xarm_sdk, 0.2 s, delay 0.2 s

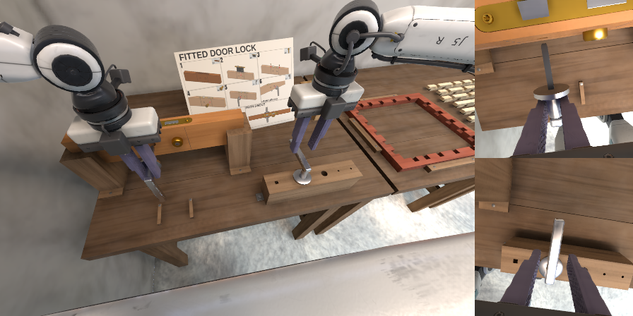R 417 -235 163, -3 1 -100, 4 -100 -1, 40. L 403 155 156, -1 1 -100, 4 -100 -1, 18. Base. Head -10 53. Camera 143 -12 519, 59 -10 -80, -17 -99 0
right.set_servo_cartesian([417.5, -234.6, 162.8, -179.4, 1.7, 2.5])
right.set_gripper_position(268)
left.set_servo_cartesian([403.0, 154.8, 155.5, -179.6, 0.7, 2.1])
left.set_gripper_position(120)
base.move(0.0, 0.0, 0.0)
head.move(-9.6, 53.2)

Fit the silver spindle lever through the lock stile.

right.set_servo_cartesian([417.3, -234.6, 162.8, -179.4, 1.7, 2.5])
left.set_servo_cartesian([414.9, 155.0, 155.9, -180.1, 0.4, 2.1])
left.set_gripper_position(2)
